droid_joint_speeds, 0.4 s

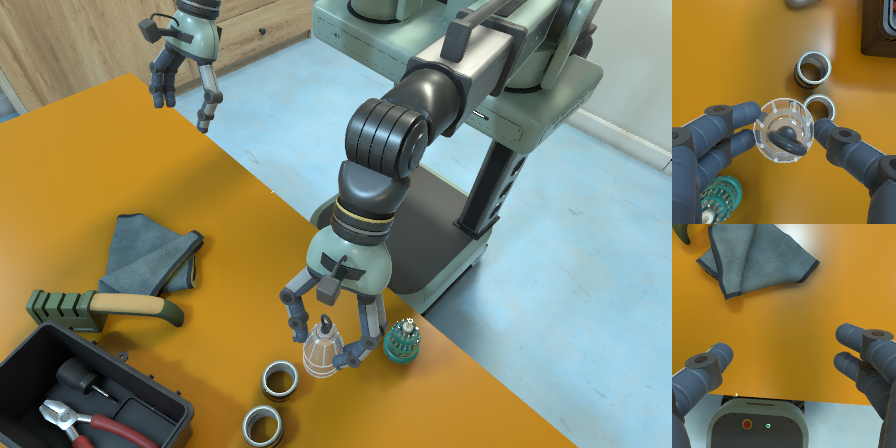R joints -6 104 42 0 -79 90, 598 -110 194, 42 5 -91, 11 -99 0, 75, tips 0 -47 146, 12 45 147, -12 45 147. L joints 11 97 134 -4 -70 99, 694 317 156, 43 15 -89, 34 -94 1, 39, tips 0 30 145, 12 -25 146, -12 -28 146. Torso joints 534. Camera 846 456 629, -47 -42 -78, -71 71 5

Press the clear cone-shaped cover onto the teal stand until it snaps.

[0.00, 0.00, 0.000, 0.00, 0.00, 0.00, 0.40, 0.000, 0.000, 0.000, 0.000, 0.000, 0.000, 0.000, 0.000, 0.000, 0.20, 0.03, -0.034, 0.09, -0.02, -0.21, 0.81, 0.000, 0.000, 0.000, 0.000, 0.000, 0.000, 0.000, 0.000, 0.000, 0.000]
